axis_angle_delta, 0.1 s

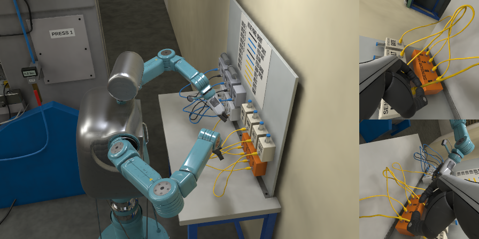R 448 -187 260, 47 0 -88, 0 100 0, 12, tips 17 28 106, 18 66 107, 6 43 74. L 535 100 210, 46 15 -88, -29 96 1, 0, tips 17 -38 106, 19 -52 107, 7 -45 62. Base. Camera 157 -1201 1245, 10 79 -61, 99 -14 -2

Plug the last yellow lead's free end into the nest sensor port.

right position: 0.0 0.0 0.0; rotation: -0.93 -0.17 -0.32 0.1; thumb: 0.0 0.0 0.0; index: 0.0 0.0 0.0; middle: -0.1 0.0 0.0
left position: -2.2 2.4 0.0; rotation: 0.08 -0.22 0.97 9.8; thumb: 0.3 -1.8 -1.1; index: 0.3 1.6 -1.1; middle: 0.0 0.0 0.1
base: 0.0 0.0 0.0
